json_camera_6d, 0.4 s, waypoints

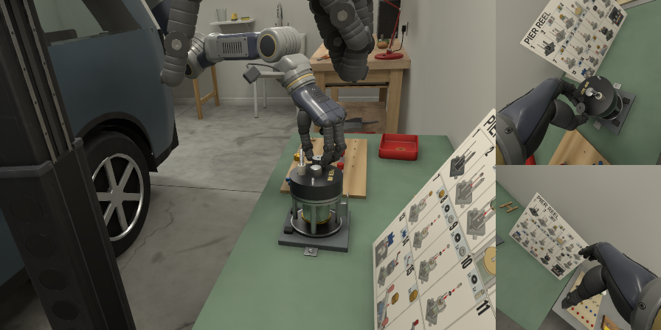R 6 -69 246, 8 91 42, 99 -4 -11, 96, tips 15 -12 123, 21 106 124, 4 106 125, -13 107 122, -28 104 102. L 140 -16 718, 8 90 42, -64 -27 71, 22, tips 17 -27 125, 24 -64 125, 6 -64 125, -10 -42 56, -22 -41 51. Base. Camera 1288, -8 -91 -42
{"right": {"position": [0.006, -0.069, 0.246], "rotation": [0.079, -0.423, 0.903, 0.994, -0.039, -0.106], "gripper": 0.096, "thumb": [0.015, -0.012, 0.123], "index": [0.021, 0.106, 0.124], "middle": [0.004, 0.106, 0.125], "ring": [-0.013, 0.107, 0.122], "little": [-0.028, 0.104, 0.102]}, "left": {"position": [0.140, -0.016, 0.718], "rotation": [-0.760, 0.327, -0.562, -0.645, -0.272, 0.714], "gripper": 0.022, "thumb": [0.017, -0.027, 0.125], "index": [0.024, -0.064, 0.125], "middle": [0.006, -0.064, 0.125], "ring": [-0.010, -0.042, 0.056], "little": [-0.022, -0.041, 0.051]}, "base": [0.000, 0.000, 0.000]}

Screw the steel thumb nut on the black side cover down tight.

{"right": {"position": [0.005, -0.068, 0.245], "rotation": [0.080, -0.423, 0.902, 0.994, -0.040, -0.106], "gripper": 0.096, "thumb": [0.015, -0.012, 0.123], "index": [0.021, 0.106, 0.124], "middle": [0.004, 0.106, 0.125], "ring": [-0.013, 0.107, 0.122], "little": [-0.028, 0.104, 0.102]}, "left": {"position": [0.139, -0.016, 0.717], "rotation": [-0.037, 0.423, -0.905, -0.996, 0.059, 0.069], "gripper": 0.027, "thumb": [0.016, -0.025, 0.125], "index": [0.024, -0.068, 0.125], "middle": [0.006, -0.068, 0.125], "ring": [-0.010, -0.042, 0.059], "little": [-0.021, -0.039, 0.053]}, "base": [0.000, 0.000, 0.000]}
